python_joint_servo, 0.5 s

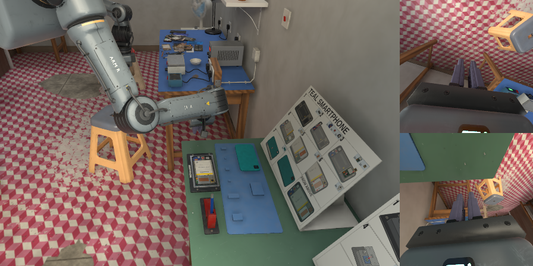R joints -5 29 13 84 -72 -33 10, 410 -362 44, 29 37 -88, -78 63 1, 13. L joints 74 18 -102 85 -72 -13 119, 455 70 136, -1 0 -100, 62 79 0, 15. Torso joints 588. Base. Camera -405 -906 721, 68 44 -58, 56 -83 3
right.servo_j([-0.092, 0.499, 0.220, 1.464, -1.251, -0.573, 0.181])
right.gripper.move(0.013)
left.servo_j([1.293, 0.312, -1.777, 1.484, -1.257, -0.232, 2.069])
left.gripper.move(0.015)
torso.move(0.588)
base.move(0.000, 0.000, 0.000)

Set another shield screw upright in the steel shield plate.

right.servo_j([-0.053, 0.495, 0.172, 1.374, -1.215, -0.525, 0.064])
